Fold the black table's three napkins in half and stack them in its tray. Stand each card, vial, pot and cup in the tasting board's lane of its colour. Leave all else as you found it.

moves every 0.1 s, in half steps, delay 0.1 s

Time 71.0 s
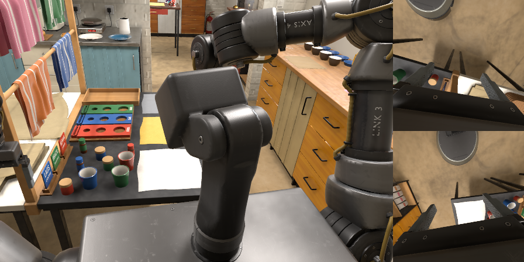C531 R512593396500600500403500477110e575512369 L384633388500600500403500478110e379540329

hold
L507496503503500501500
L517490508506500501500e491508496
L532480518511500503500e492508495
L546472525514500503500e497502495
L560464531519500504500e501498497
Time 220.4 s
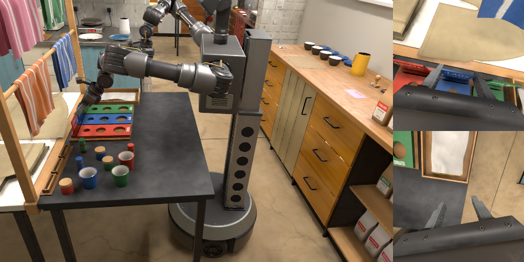C531 R435638640490599499452496587060e466553695 L369659548434574491487500599070e434581502

L500506500
L502506499
L502504499
L500504500
L500502500
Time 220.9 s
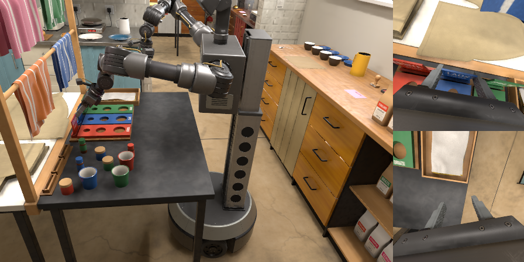C531 R435638640490599499452496587060e466553695 L369661548434574492487500599070e434582502

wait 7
L500500500500500500511
hold
hold
hold
hold
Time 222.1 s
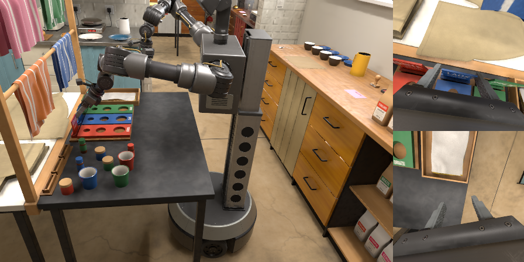C531 R435638640490599499452496587060e466553695 L369661548434574491487500599081e434582502

hold
L510490501
L520478502
L533462503
L541454498499502498497
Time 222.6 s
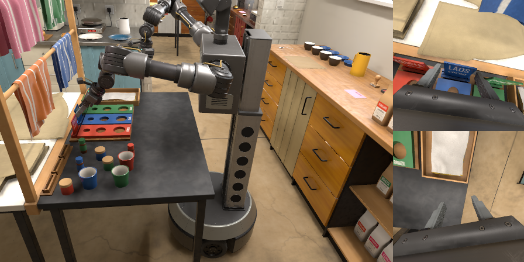C531 R434638640490599499452496587060e466553695 L371659548434574492487500599081e435580502

L541458479500502496500
L536474456501500490500
L530490432502498485497
L524498417502500480500
L519502410503500479497
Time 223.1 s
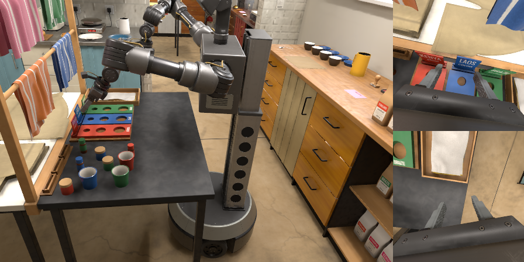C531 R435638640490599499452496587060e466554695 L380651540438578492488500599074e438573492

L522502411503500479500e529492414
L522502411502500480497
L522502414502500480500
L520502412502500480497
L521502409502500480500
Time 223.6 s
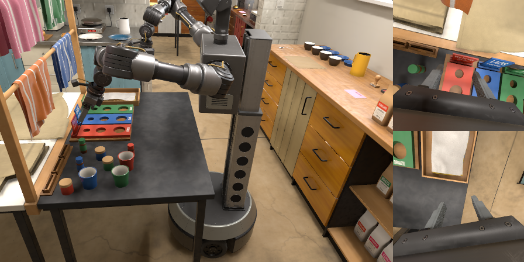C531 R435638640490599499452496587060e466554695 L386652518453588494488500599068e445572471

L522504411502500480497
L522508414503500482500
L517516426502500485497
L512524440502500487500
L508526460500498493497
